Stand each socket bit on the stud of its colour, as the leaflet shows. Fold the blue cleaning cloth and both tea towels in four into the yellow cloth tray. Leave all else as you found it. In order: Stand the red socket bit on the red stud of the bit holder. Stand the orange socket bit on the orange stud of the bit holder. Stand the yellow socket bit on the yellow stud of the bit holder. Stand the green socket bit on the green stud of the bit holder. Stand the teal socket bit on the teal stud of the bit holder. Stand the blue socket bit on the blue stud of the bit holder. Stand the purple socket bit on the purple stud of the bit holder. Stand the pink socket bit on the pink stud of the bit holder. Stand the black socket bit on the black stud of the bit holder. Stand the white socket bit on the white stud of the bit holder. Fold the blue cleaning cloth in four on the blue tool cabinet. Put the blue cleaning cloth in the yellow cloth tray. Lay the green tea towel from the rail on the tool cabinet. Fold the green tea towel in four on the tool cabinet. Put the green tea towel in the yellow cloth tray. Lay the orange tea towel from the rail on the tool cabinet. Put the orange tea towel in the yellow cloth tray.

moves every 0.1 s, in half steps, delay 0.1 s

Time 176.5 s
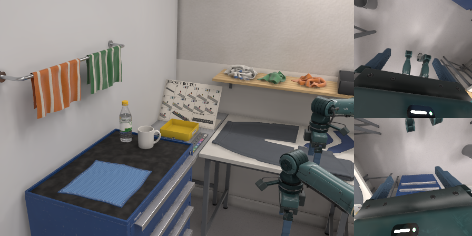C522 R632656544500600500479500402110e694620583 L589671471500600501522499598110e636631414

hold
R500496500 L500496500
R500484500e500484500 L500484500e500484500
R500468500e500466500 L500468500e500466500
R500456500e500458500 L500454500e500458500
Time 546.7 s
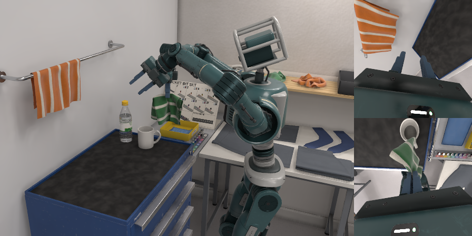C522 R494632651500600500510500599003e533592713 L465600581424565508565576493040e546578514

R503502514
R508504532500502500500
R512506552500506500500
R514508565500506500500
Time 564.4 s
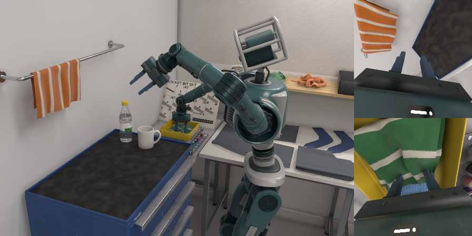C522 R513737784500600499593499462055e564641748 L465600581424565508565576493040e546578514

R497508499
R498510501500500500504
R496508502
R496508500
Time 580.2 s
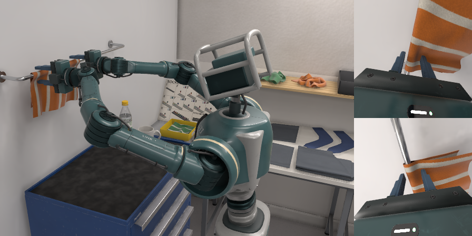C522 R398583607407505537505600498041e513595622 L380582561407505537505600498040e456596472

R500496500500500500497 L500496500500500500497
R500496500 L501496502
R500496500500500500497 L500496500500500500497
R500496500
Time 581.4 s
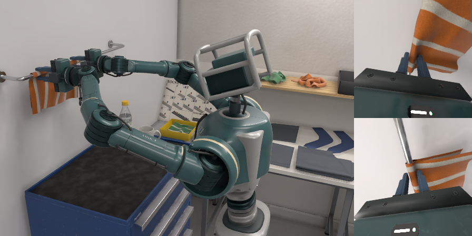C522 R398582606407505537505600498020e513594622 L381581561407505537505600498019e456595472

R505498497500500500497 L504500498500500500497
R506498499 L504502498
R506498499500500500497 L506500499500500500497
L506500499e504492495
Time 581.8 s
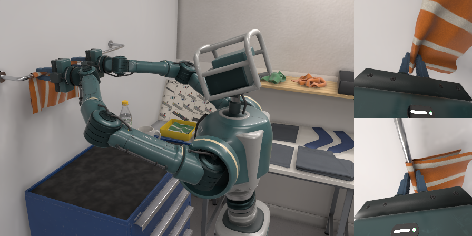C522 R399582606407506537505600498016e514594622 L381581561407505537505600498016e456595471

R505498497 L508500498
R508498498 L508500498
R508498498 L508500498
R506498499500500500497 L508500498
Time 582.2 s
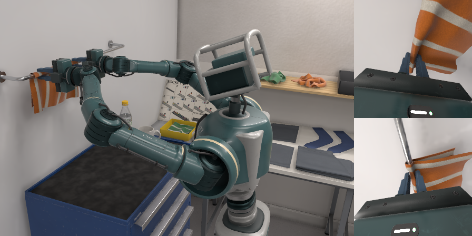C522 R400582606407506537505600498015e514594623 L382581561407505537505600498016e457594471

R504500498 L505500497
R502500499500500500497 L504500498500500500497
R502502499 L504500498
R504500498500500500497 L504500498500500500497
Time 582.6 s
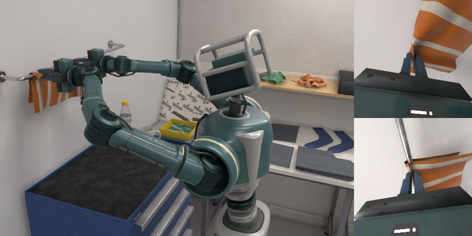C522 R401582605407506537505600498008e515594623 L383581560407505537505600498012e457594470

R505500497 L504500498
R504500498 L502502499500500500497
R502502499 L502502499
R504500498 L502500499
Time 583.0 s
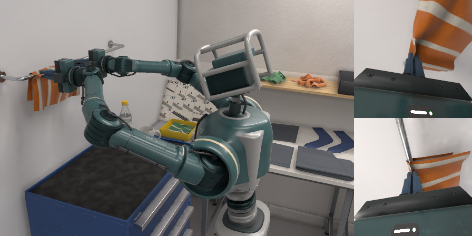C522 R402582605407506537505600498002e515594624 L384581560407505537505600498003e457594469

R507500496 L506500499
R510500497 L510500497
R510500497 L509498495
R508500498 L509498495
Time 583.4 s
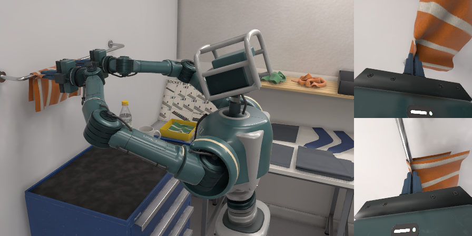C522 R404582604407506537505600498002e516594624 L386581559407505537505600498003e457594468

R504500498
R502500499
hold
hold
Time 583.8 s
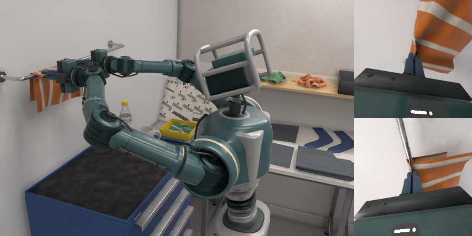C522 R405582604407506537505600498002e516594625 L387581559407505537505600498003e457594467

hold
hold
R513500495501502497500 L513500495498500496500
R528498489498502492500e515482503 L530498488497500490500
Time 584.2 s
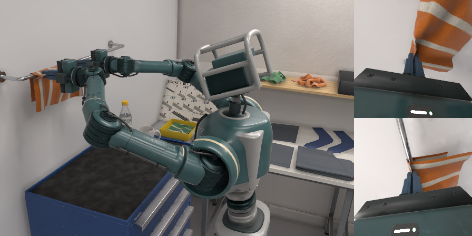C522 R405582604407506537505600498002e516594625 L387581559407506537505600498003e457594467

R546494480493500483500e522472504 L547494482493500483500
R557494476491500475500e524470503 L557494476489500476500
R562496476488500470500e522470499 L561494474488500470500
R560498477486500466500 L560496477486500466500
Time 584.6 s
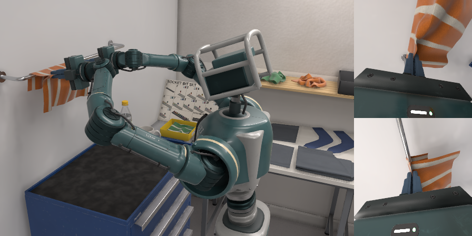C522 R416581599409521537519598493002e520589626 L398580554409521537520598492003e459590463

R558500478486500466500 L559498479486500466500
R557502479486500466500 L557502479486498466500
R551510481486500466500 L551508481486498466500
R546518484486500466500 L546518484486500466500e513480507
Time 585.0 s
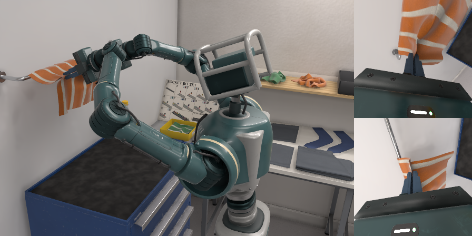C522 R429581595418546533543589483002e524583625 L411580550418547533543588482003e463584462

R541528487486502466500 L538528486486500466500
R537532489486502466500 L535534488486500466500
R535536488486500466500 L535538488486500466500
R533540489486500466500 L534538491486500466500
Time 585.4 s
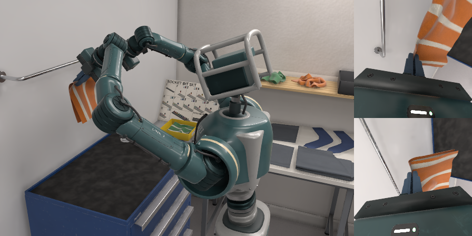C522 R438588592433569527564573474002e524582623 L420587547433569527564572474003e465581464

R531544490486500466500 L532540492486500466500
R528546494486500466500 L528544492487498468500
R521552498488500470500 L520552496488498470500
R512558501489500472500 L513560500488500473500
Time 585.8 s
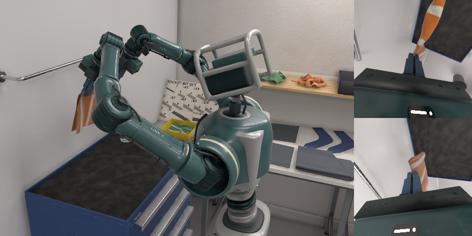C522 R444597590452586519580551468002e522584622 L427596545452586519580551468003e464582467

R506566503489500472500 L507566501488500473500
R503570505490500473500 L502570504489500472500
R501572506490500473500 L501572506490500473500
R499570507489500474500e487518500 L501572506489500474500
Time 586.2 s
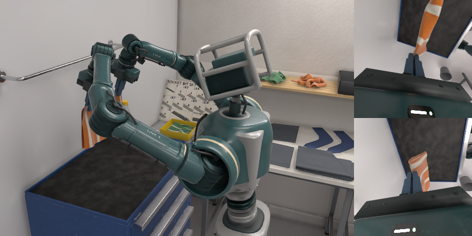C522 R446612591471595512588531465002e518589623 L428611545472595512588530465003e460587471

R498568508489500474500e489512497 L499570507489500474500
R495566507489500476500e483520493 L495568507491500475500
R487568509493500483500 L487566509493500483500
R480564513497500490500 L479564511495500491500
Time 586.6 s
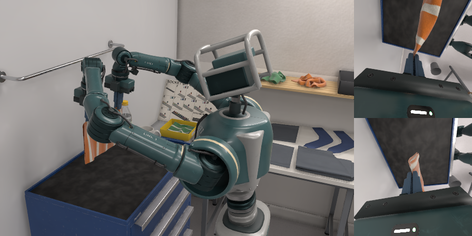C522 R445628592490599504592511463002e514594623 L427626547490599504592511463003e457595477

R475560516497500495500 L476562515497500495500
R472560515497500495500 L472562515499500494500
R470562516499500494500 L472562515499500494500
R469562514499500494500 L472562515497500495500
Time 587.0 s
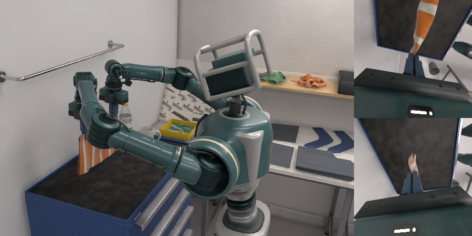C522 R439641596495600502593505463002e510601622 L421640550496600502593505463003e454602482

R470560516497500495500 L470560516498500496500
R472556515498500496500 L472558515498500496500
R477548512499500498500 L477548512498500496500
R484534509499500498500 L484534509
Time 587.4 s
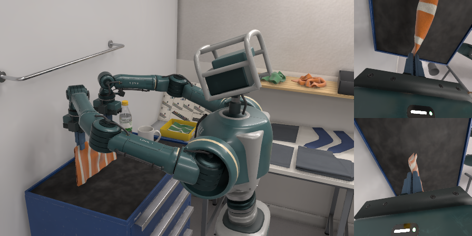C522 R433655599499600501593501463002e505608619 L415653554499600500593501463003e453609489

R491516505 L493516504499500498500
L498504501
hold
L500500500501500502500
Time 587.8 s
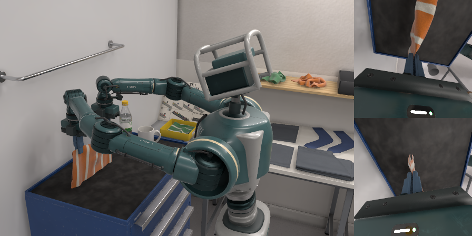C522 R431658600500600500593500463002e504611617 L413657555501600499593499463003e454612492

hold
hold
hold
hold
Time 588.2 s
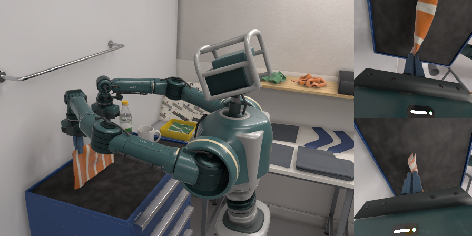C522 R431658600500600500593500463002e504611617 L413657555500600500593500463003e453612492

hold
hold
hold
hold
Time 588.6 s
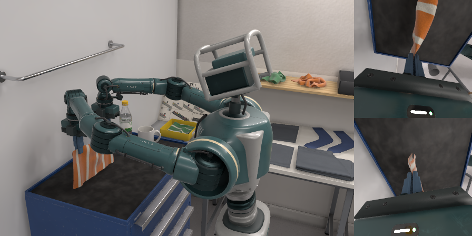C522 R431658600500600500593500463002e504611617 L413657555500600500593500463003e453612492

hold
hold
hold
hold
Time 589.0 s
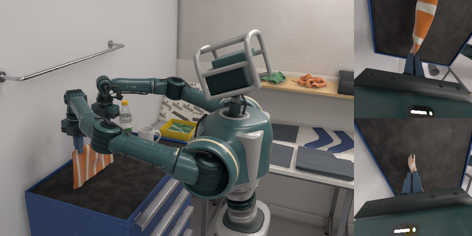C522 R431658600500600500593500463002e504611617 L413657555500600500593500463003e453612492

hold
hold
hold
hold
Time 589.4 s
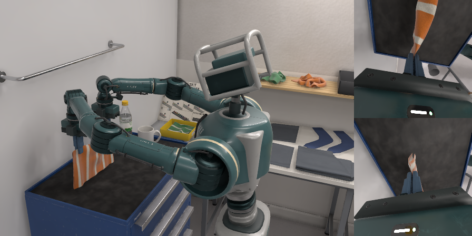C522 R431658600500600500593500463002e504611617 L413657555500600500593500463003e453612492

hold
hold
hold
hold
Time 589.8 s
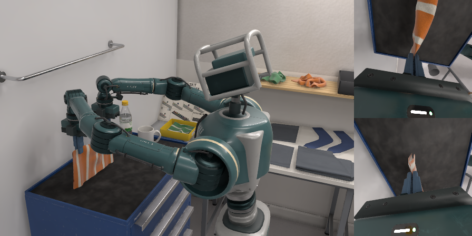C522 R431658600500600500593500463002e504611617 L413657555500600500593500463003e453612492

hold
R500508500 L499508498
R502518499499500498500 L499516498
R504526500 L503526496
R508530498 L509530495
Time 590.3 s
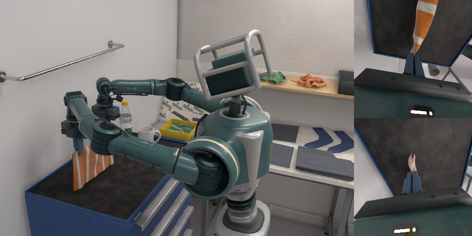C522 R431660600500600500593500463002e504612617 L413659554500600500593500463003e453612491

R518530495 L514528492
R523526492 L522524490
R528522489 L528522489
R530520488 L530520488
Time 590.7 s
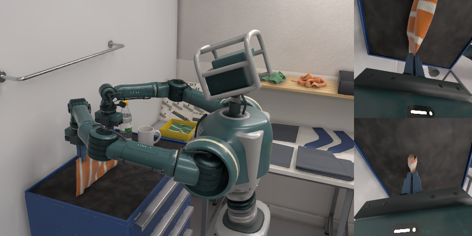C522 R435667598500600500593500463002e506615621 L417665553500600500593500463003e452615487

R530520488 L529520487501500497500
R530522488 L529522487
R530524488 L530522488
R530526488 L530524488
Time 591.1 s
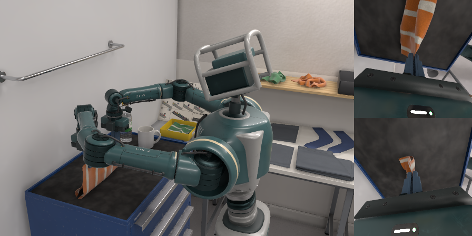C522 R442671596500600500593500463002e509616627 L424670550501600500593500463003e451617480

R528524489 L528526489
R527524488 L528526489
R527526488 L528524489e499500482
R528526489 L527524488
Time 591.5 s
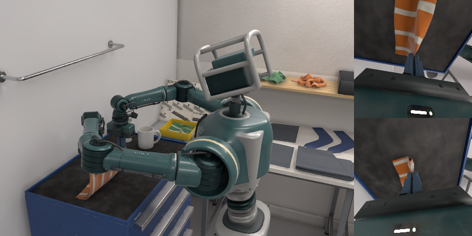C522 R448677593500600500593500463002e512618631 L430676547501600500593499463003e450619476

R527526490 L528524489
R527526490 L528526489
R528526489 L527526490
R527526488 L527526488
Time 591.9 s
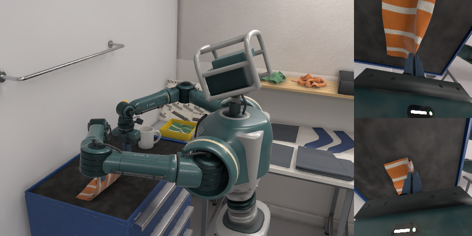C522 R454683591500600500593500463002e515620634 L436681545501600500593499463003e450620472

R527526488 L527526488
R528526489 L528526489
R528524489 L528524489
R528524489 L528524489
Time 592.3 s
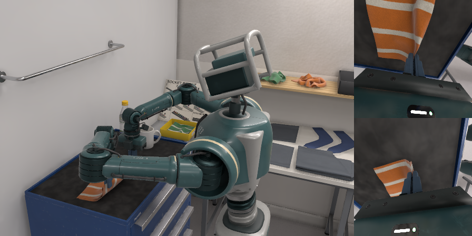C522 R460689588500600500593500463002e517623636 L442687542501600500593499463003e450622469

R528524489 L530524488
R530522488 L532522487
R530520488 L530520488
R530520488 L528520489
